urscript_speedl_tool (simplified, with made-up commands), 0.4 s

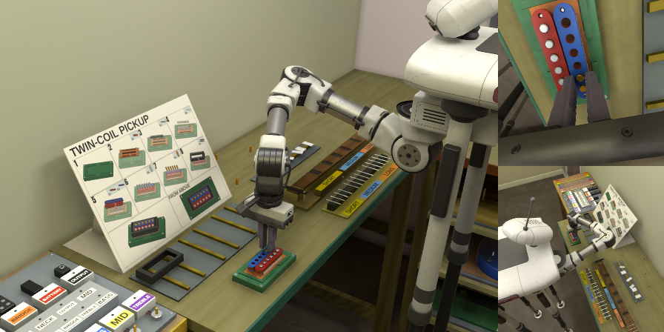R 67 851 1253, 1 100 1, -84 0 55, 12. Base. Camera 910, 1 45 89, 100 -3 0

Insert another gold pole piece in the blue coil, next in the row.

speedl(in_tool([-0.118, 0.114, -0.047, 0.00, 0.01, -0.23]), a=5)
rq_move(208)
set_base([0.000, 0.000, 0.000])
